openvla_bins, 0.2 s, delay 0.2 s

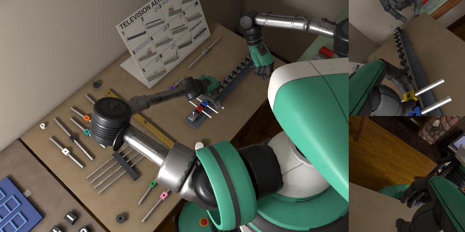R 340 -178 1148, 1 51 86, 56 71 -42, 28, tips 15 25 124, 24 68 125, 6 68 125, -10 40 66, -22 39 60. L 144 -77 1149, 8 41 91, -62 73 -28, 13, tips 14 -33 124, 23 -60 126, 6 -61 125, -10 -43 56, -22 -42 51. Base. Camera 1835, 0 -48 -87

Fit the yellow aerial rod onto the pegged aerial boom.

128 127 127 128 128 128 69 128 128 128 127 127 128 128 127 128 128 128 128 128 128 128 128 128 128 128 128 128 38 128 136 130 128 123 129 128 124 129 128 128 128 128 128 128 128 128 128
